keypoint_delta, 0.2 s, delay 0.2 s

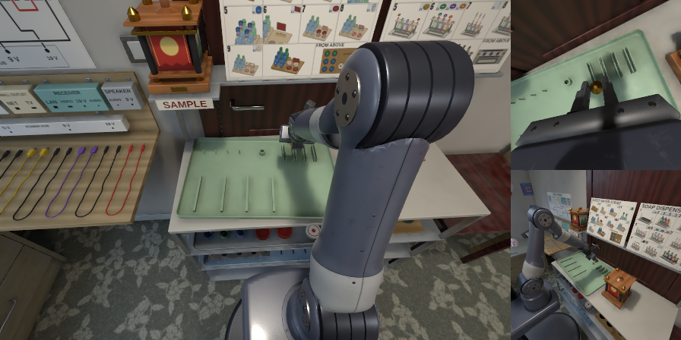R 137 546 568, 5 81 59, 100 0 -9, 24. Base. Camera 691, 0 78 62, 100 0 0

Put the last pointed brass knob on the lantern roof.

R551480503510500495462500504 B500500500
